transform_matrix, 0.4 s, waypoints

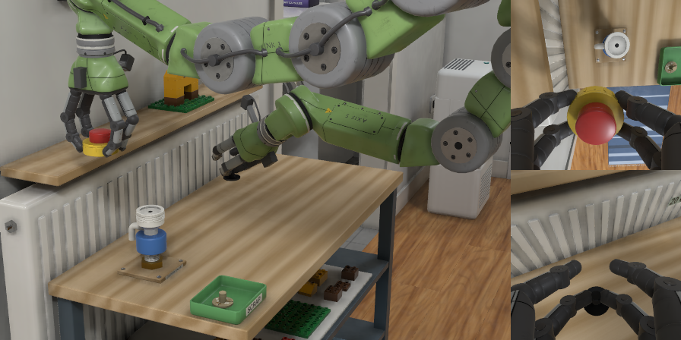R 616 -276 118, 76 -29 -58, -35 -94 0, 29, tips 18 -22 147, 18 22 147, -18 11 145, -18 -11 145. L 644 88 247, 0 0 -100, -100 1 0, 37, tips 19 26 145, 18 -27 145, -18 -28 145, -18 27 145. Base. Camera -230 1133 654, 46 -83 -32, -87 -49 0
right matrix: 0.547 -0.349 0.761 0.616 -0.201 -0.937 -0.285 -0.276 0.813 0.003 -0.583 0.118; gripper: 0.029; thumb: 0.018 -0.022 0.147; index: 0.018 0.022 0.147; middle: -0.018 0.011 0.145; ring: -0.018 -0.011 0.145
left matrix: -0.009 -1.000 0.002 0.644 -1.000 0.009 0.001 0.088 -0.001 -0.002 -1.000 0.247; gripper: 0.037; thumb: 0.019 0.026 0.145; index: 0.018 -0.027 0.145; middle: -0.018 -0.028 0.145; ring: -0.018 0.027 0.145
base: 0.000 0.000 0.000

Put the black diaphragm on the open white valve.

right matrix: 0.582 -0.095 0.808 0.611 -0.055 -0.996 -0.077 -0.139 0.811 0.001 -0.585 0.172; middle: -0.018 -0.010 0.135; ring: -0.018 0.009 0.135
left matrix: -0.009 -1.000 0.002 0.644 -1.000 0.009 -0.001 0.088 0.001 -0.002 -1.000 0.247; gripper: 0.022; thumb: 0.017 -0.014 0.124; index: 0.022 0.029 0.106; middle: -0.014 0.028 0.104; ring: -0.014 -0.029 0.105
